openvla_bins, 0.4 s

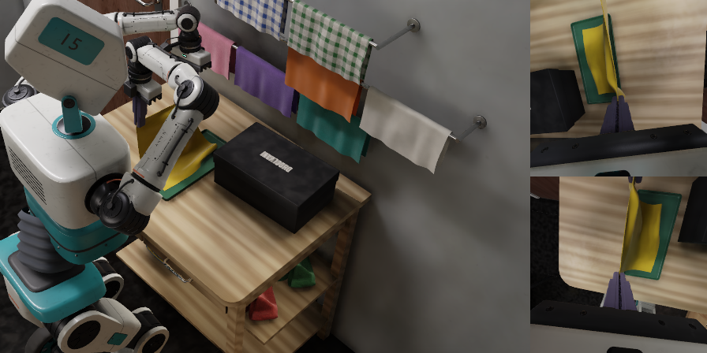R -362 -159 1990, -14 67 73, 73 56 -38, 2. L -222 -244 2127, -1 80 60, -75 -40 53, 3. Base. Camera 1480, 7 -71 -70

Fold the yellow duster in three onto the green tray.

125 127 129 128 128 128 0 125 126 130 126 129 127 10 128 128 128
